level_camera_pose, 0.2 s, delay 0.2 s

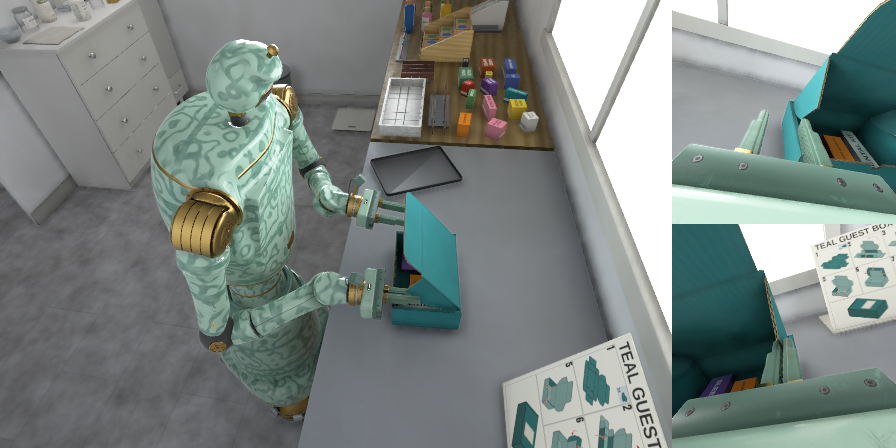R 126 818 547, 99 1 -17, -17 4 -98, 2. L 127 815 815, 97 11 -23, -23 -1 -97, 41. Base. Camera 927, -5 72 70, 100 7 0
R531705387599501483483504402002 L532704454597511477477499403041 B500500500

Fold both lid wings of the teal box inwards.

R532705387599500483483505402000 L542694461572542445439501421059
